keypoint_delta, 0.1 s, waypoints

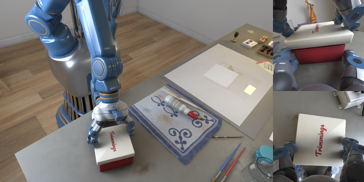R -37 510 324, 11 87 -48, -94 -7 -33, 104, tips 0 -62 116, 15 59 118, -16 71 117. L -50 565 362, 30 17 -94, -96 7 -29, 109, tips 0 68 117, 15 -67 118, -16 -61 118. Camera 593, 5 69 72, 100 -8 0

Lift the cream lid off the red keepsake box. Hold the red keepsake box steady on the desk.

R500489499486499496513501506t500525501i500475500m500477506 L499499501514501504487503496t500498501i500501500m500503501
